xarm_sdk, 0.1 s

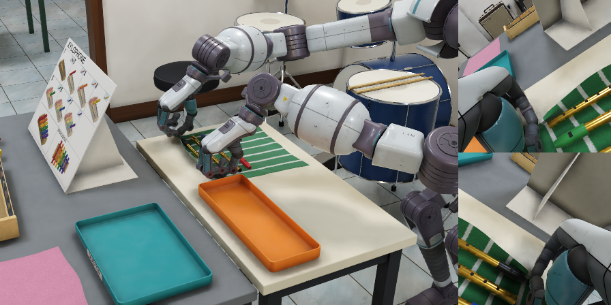R 925 -312 15, 1 0 -100, 100 2 1, 0, tips 24 48 134, 28 66 136, 9 54 93. L 919 -39 14, 0 0 -100, -100 -2 0, 0, tips 24 -47 135, 28 -65 136, 9 -54 93. Base. Camera 1524 1233 815, -39 -80 -46, -90 44 2
right.set_servo_cartesian([924.7, -311.5, 15.1, 179.7, -0.1, 91.1])
right.set_gripper_position(0)
right.move_thumb(23.9, 47.7, 134.3)
right.move_index(27.6, 65.8, 136.2)
right.move_middle(8.6, 54.3, 92.7)
left.set_servo_cartesian([919.4, -39.3, 14.0, -179.8, 0.3, -88.6])
left.set_gripper_position(0)
left.move_thumb(23.8, -47.5, 134.6)
left.move_index(27.6, -65.4, 136.4)
left.move_middle(8.8, -54.4, 92.9)
base.move(0.0, 0.0, 0.0)

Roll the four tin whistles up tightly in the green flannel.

right.set_servo_cartesian([910.6, -312.5, 26.1, 179.8, -0.1, 91.1])
right.set_gripper_position(2)
right.move_thumb(25.9, 60.7, 126.3)
right.move_index(30.5, 52.8, 128.2)
right.move_middle(8.6, 54.3, 89.7)
left.set_servo_cartesian([904.4, -39.3, 25.0, -180.0, 0.3, -88.6])
left.set_gripper_position(1)
left.move_thumb(27.8, -69.5, 120.6)
left.move_index(32.6, -45.4, 121.4)
left.move_middle(8.8, -54.4, 89.0)
